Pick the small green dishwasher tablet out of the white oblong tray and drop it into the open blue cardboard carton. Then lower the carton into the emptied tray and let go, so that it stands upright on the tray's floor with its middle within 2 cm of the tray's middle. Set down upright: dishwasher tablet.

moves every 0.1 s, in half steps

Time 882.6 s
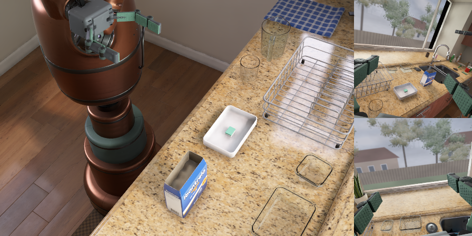C550 R474645429580507440442486420138e465622536 L521680597526507404403498474138e462749683

R498504496500500500460 L498502496
R505514496502500501460
R520534497505500506460
R540560500510500510460 L497500498
R562584501514500515460
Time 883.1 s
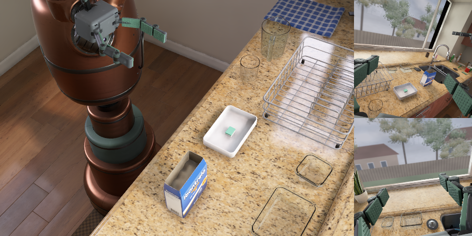C550 R478650429580512441442486420109e469624537 L521680597526507404403497474138e462749683

R575600504515502516460
R580608503517502518460
R579612505518502519467
R579612505518500519500
R579614505517500520500
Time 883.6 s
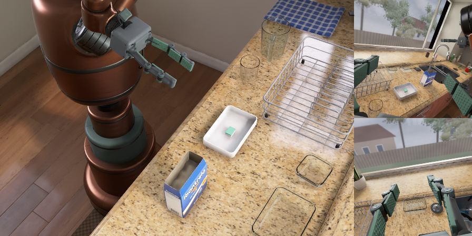C550 R494670430577527442443488419068e484638540 L521680597526507404403497474138e462749684

R579614505517500520500
R578616509517500520500
R575616514520500520500
R568618519520500520500
R559620524520500520500
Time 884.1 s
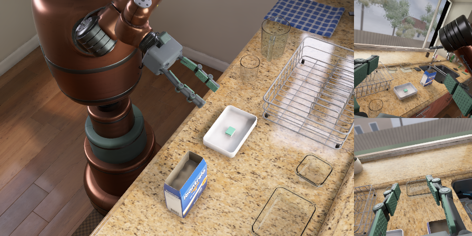C550 R511693433572545446444490418062e496656546 L522680597526507404403497474138e462749684

R550624533519502522500
R542626541519502522500
R533626550519500522500
R521624556519500522500
R512624561520500520500
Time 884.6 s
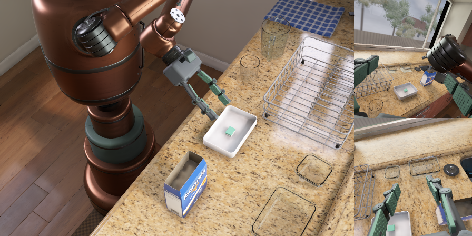C550 R520719443563562453445493417062e499675556 L521680597526507404403497474138e462749684

R504622565520500520500
R498620569518500519500
R496620572517500520500
R496620572517500520500e455570566
R497620573518500519500e454532555
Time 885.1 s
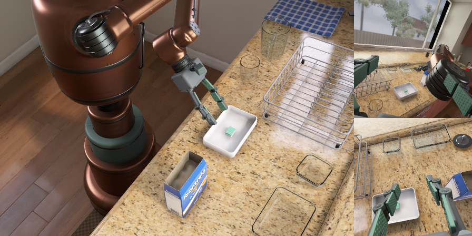C550 R521744458553575461445495416062e494691568 L521680597526507404403497474138e462749684

R501618571518500519500e456494542
R509618572518500519500e460462533
R517616570517500520500e471460518
R524616571518500519500e483484512
R532610567517500518500e490514513
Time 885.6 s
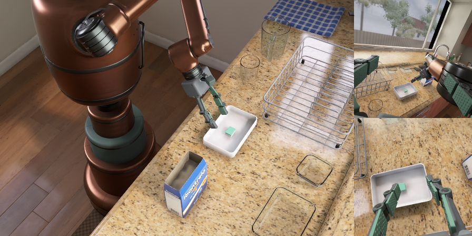C550 R524770474541587471445498416062e486686575 L521680597526507404403497474138e462749683

R537602560515500516500
R538586549512500514500
R531568536510500510500
R520544523508500506500
hold
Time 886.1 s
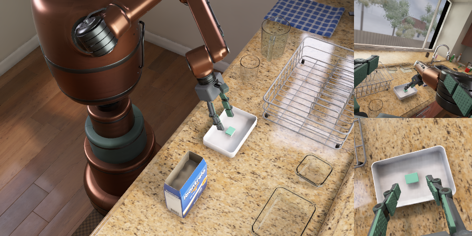C550 R531785484533592478445500416062e486692576 L521680597526507404403497474138e462749683

hold
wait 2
R498502496
hold
R498504493
hold
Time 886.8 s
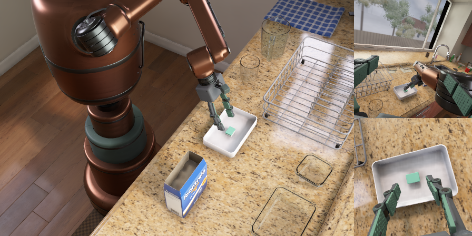C550 R531785484533592478445500416062e487692575 L521680597526507404403497474138e462749683

hold
hold
R503522492500502500500
R510540490500504500500
R515554486
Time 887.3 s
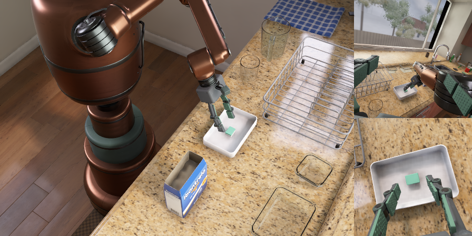C550 R531787483533592478445500417062e488693575 L521680597526507404403497474138e462749683

R515554486500504500500
R512544487
R507534490
L495500496
R500510497
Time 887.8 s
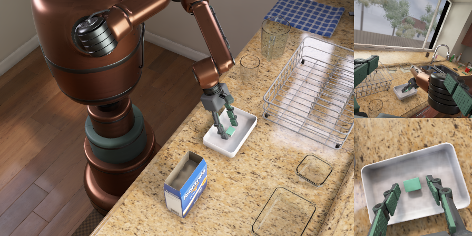C550 R535796481532592477443500418062e491699572 L521680597526507404403497474138e462749683

hold
R497504498500500500461
hold
R497502498
hold
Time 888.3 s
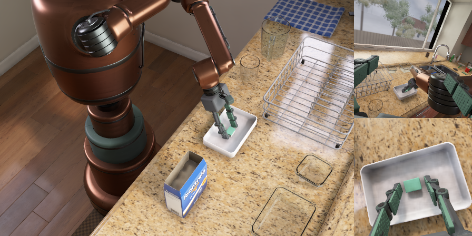C550 R535797481532592477443500418049e491699572 L521680597526507404403497474138e462749683

hold
hold
hold
hold
hold
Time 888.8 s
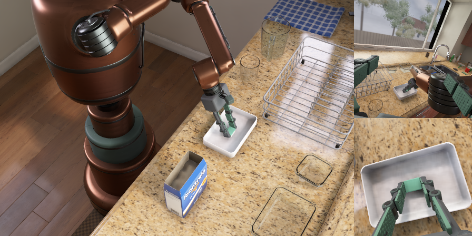C550 R535796481532592477443500418035e491699572 L521680597526507404403497474138e462749683

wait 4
R495502496
hold
hold
hold
R494478495
R492450491
R484416478
R473396462
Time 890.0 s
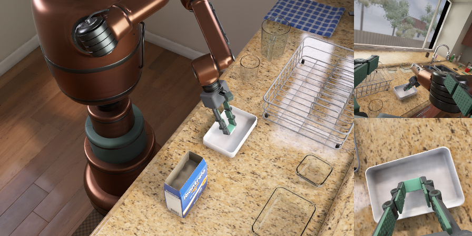C550 R534790480533592477443500418035e490695572 L521680597526507404403497474138e462749683

R464386445
R456386432
R451392423
R447398418
R442402414500500500500e528426433
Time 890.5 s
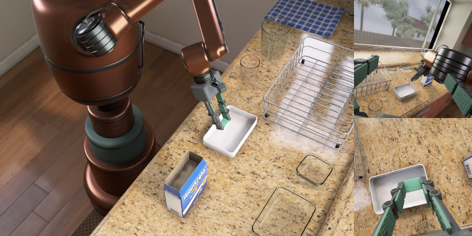C550 R526766467533592478443500418035e495679564 L521680597526507404403497474138e462749683

R439408409
R435418401
R429432394500500500500
R427450387
R423464382
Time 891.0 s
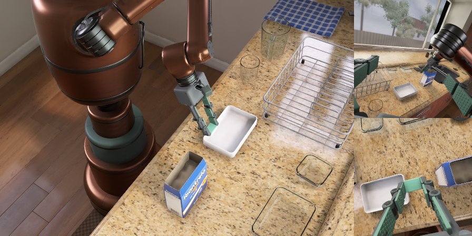C550 R513749448533592478444500417035e502663543 L521680597526507404403497474138e462749683

R421480378e531466366
R420494380
R424502385
R429508394
R442506414
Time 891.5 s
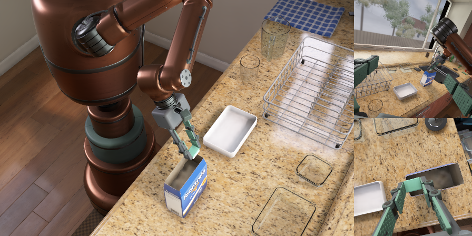C550 R498747424533592478443501418035e506656512 L521680597526507404403497474138e462749683

R456506435
R472504461
hold
hold
hold
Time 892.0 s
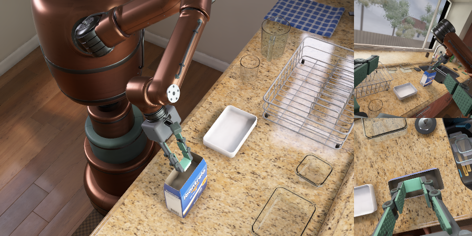C550 R492747416533592478443500418035e506655501 L521680597526507404403497474138e462749683

hold
hold
R502522491
R504542488
R504562488
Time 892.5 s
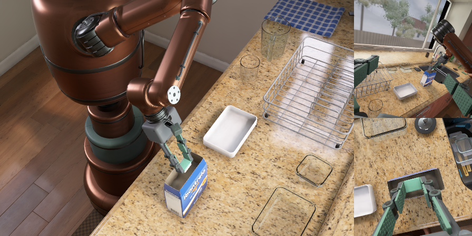C550 R493749415533592477443500418035e507657500 L521680597526507404403497474138e462749683

R503570490e516532489
R501566496e513530492
R498556496e514528498
R496544499e513528502
R497532498501500498517e512524504
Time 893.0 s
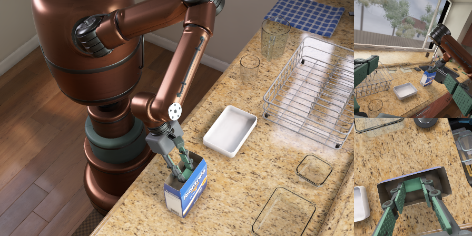C550 R494762414533592477443500418035e509662494 L521680597526507404403497474138e462749684

R497520498
R498512496
hold
hold
hold
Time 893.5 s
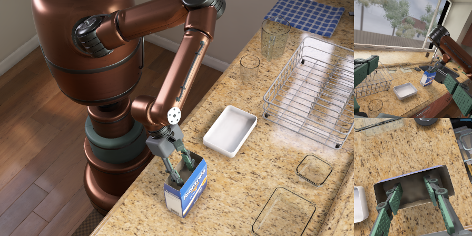C550 R494764414533592478443501418052e509663493 L521680597526507404403497474138e462749684

hold
hold
R498478496508496503500
R498450496516494505500
R497416490528488506500
R495406486535486506500
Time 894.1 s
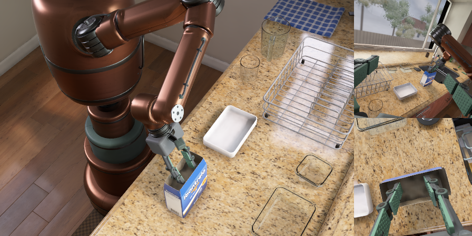C550 R494759414532593483445504417052e507660492 L521680597526507404403497474138e462749684

R486422479540478507500
R479452474540472507540
R473480470538468506540
R473494470535466504540
R473500470532468504540
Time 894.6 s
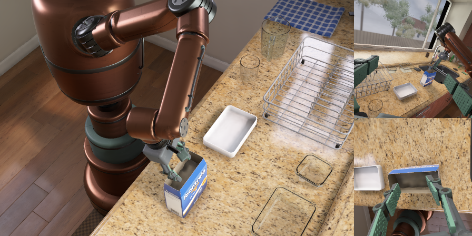C550 R491746410526595517461526412066e500656474 L521680597526507404403497474138e462749684

R475502474526466502538e473514427
R482502481510448493500e476502452
R490502490494426481500e480486480
R495502496480404467500e483476500
R498500499474390461500
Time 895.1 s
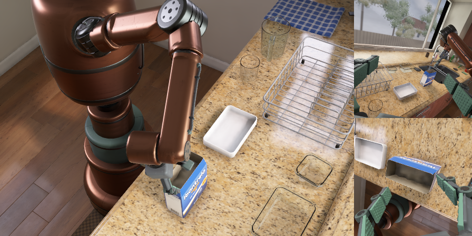C550 R487746406521592533494534406104e494655462 L521680597526507404403497474138e462749683

R497500500471382458500e478464506
R497502498471382458500
R497502498475394464500
R497504498480414470500e483476502
R500502497487444480500
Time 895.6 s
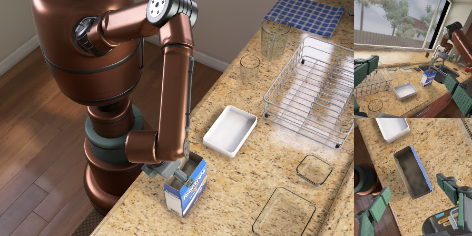C550 R487746406522592532571508430104e488648461 L521680597525507404403497474138e462749683

hold
hold
hold
hold
hold
R502524507
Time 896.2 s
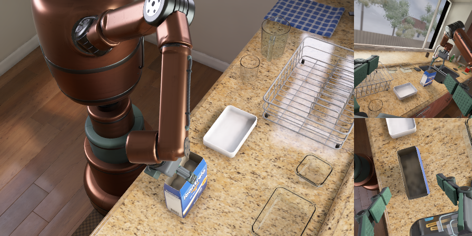C550 R488746406522592532583500444104e486647460 L521680597526507404403497474138e462749683

R508546513
R515576524
R520590527e531534506
R520592527e529534504
R516582525e525530504
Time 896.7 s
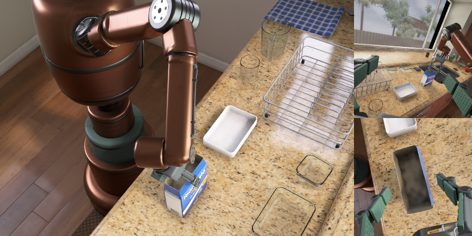C550 R490758411522592532583500444104e489651460 L521680597526507404403497474138e462749684

R510564520e522526507
R508548516e521522508
R504528508e517514510
hold
hold
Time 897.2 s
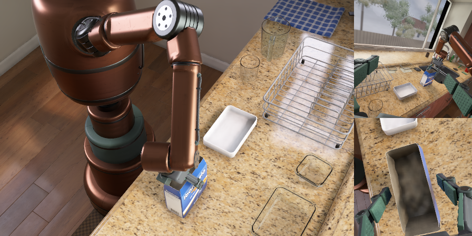C550 R493769414522592532583500444104e491655459 L521680597526507404403497474138e462749684

R497502498500500500460
R497502498500500500460
R497502498500500500460
R500502497500500500462
hold
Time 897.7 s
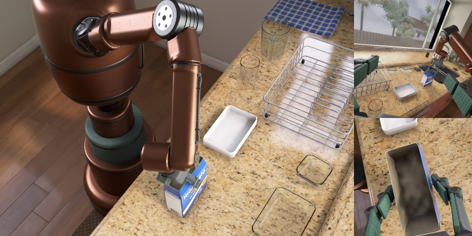C550 R493769414522592532583500444084e491655459 L521680597526507404403497474138e462749684

hold
R496504499
hold
hold
hold
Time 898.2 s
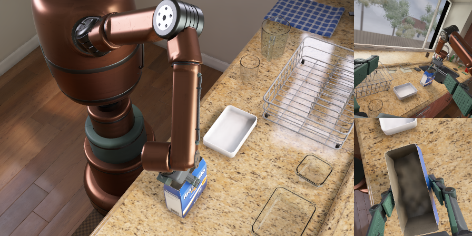C550 R493769414522592532583500444071e491655459 L521680597526507404403497474138e462749684

R499480504
R504456511
R518424529e511458568
R531406548e513448590
R548418576e519450607
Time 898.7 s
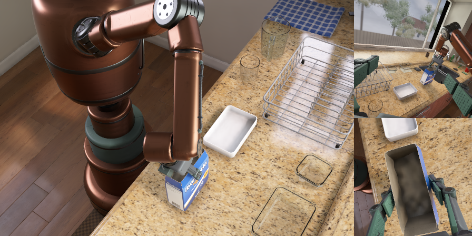C550 R495762417522592532583500444070e492649467 L521680596525507404403497474138e462749683

R559442594e525462616
R569474607e529478617
R574492611e528488616
R576500612e526496615
R574500611e522500614
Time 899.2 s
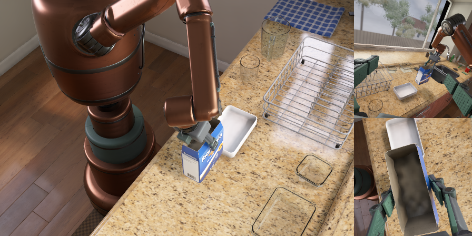C550 R510753440522592531583500444070e496642490 L522680597526507404403497474138e462749683

R573500613e517504613
R572502614
R575502614e527536630
R573502613e536566645
R569502604e540588650
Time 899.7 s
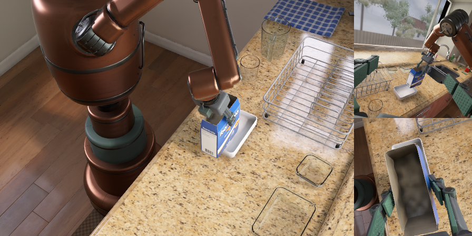C550 R526753464522592532582500443070e499645515 L521680597526507404403497474138e462749684

R562504597e532594637
R549502577e521582608
R535502556e509560577
R519500532e504536541
Re502518517
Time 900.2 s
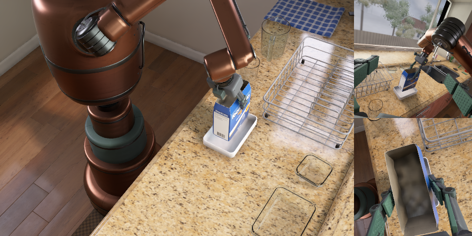C550 R536754480521592532583500444070e502658536 L521680597525507404403497474138e462749684

hold
hold
hold
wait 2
R496520495
R498542493e524548501
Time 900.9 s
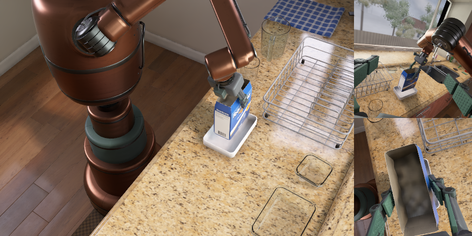C550 R537754481522592532583500444070e502659536 L521680597526507404403497474138e462749684

R498560493e533570502
R498560493e531570506
R498550496
R495538496
R494522498
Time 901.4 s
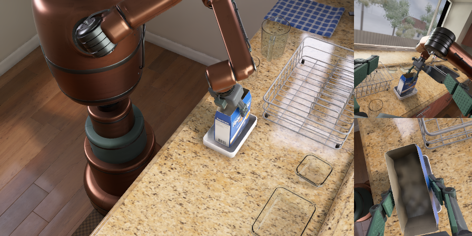C550 R537765480522592532583500444070e507669536 L522680597526507404403497474138e462749684

R495516496500500500532e510532507
Re507528510
hold
hold
hold
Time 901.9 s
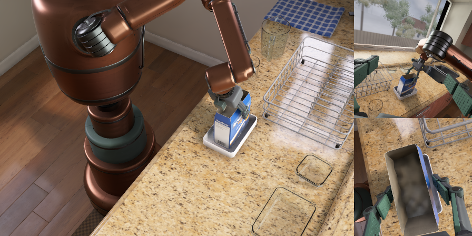C550 R537768480522592532583500444086e508672537 L521680597526507404403497474138e462749684

hold
R497502498
hold
hold
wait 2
R493478490
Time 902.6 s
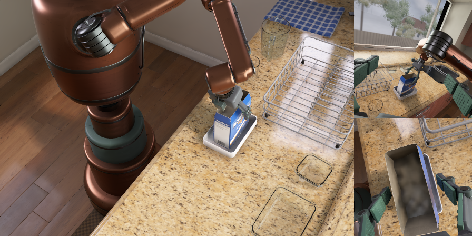C550 R537768480521592532583500444102e508672537 L521680597526507404403497474138e462749684

R486452482
R480416470
R474394465
R472384461e479442484
R473388462e479444484
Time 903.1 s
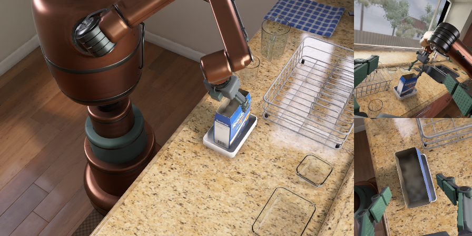C550 R533749475522592532583500444102e505663535 L521680597525507404403497474138e462749683

R477410468e483456482
R484432475500500500500
R489462484
hold
hold
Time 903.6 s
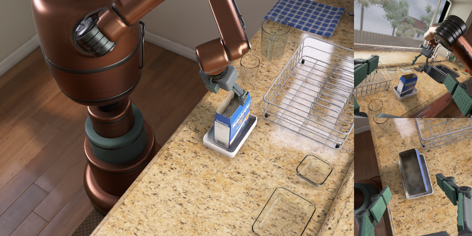C550 R530738471522592532583500444102e502655533 L521680597526507404403497474138e462749683

hold
hold
hold
hold
hold
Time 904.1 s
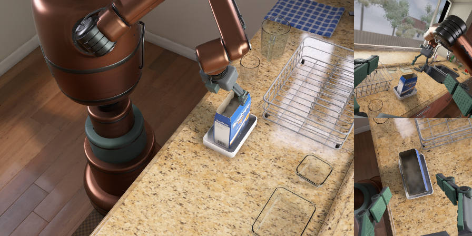C550 R530738471522592532583500444102e502655533 L521680597526507404403497474138e462749684

hold
